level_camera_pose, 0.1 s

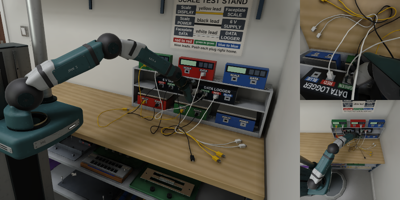R 307 402 1108, 90 10 43, -14 99 6, 0, tips 14 36 125, 16 57 126, 7 45 63. Base. Camera 584, 2 37 93, 100 -5 0
R577601527590510543486599506000t500500500i500500500m500500500 B500500500

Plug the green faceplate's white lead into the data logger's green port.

R577600528590510543487599506000t502512495i502489495m500500503
